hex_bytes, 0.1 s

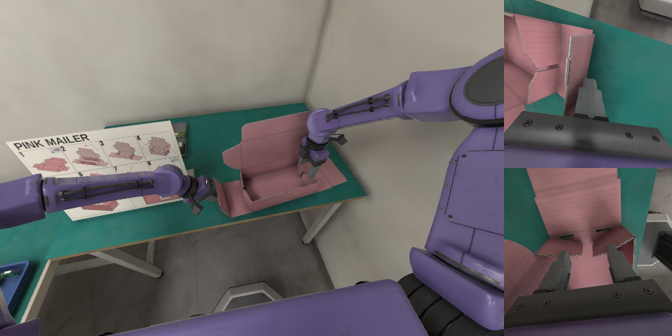R 210 542 431, 1 100 0, 32 -1 -95, 58. L -120 588 326, 54 82 18, -78 57 -26, 0. Base. Head -9 52. Camera 1422, 0 78 62, 100 0 0

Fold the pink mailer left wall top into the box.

80080080080080080067E80A7A77E47EE7D37FDFFF800800800800800
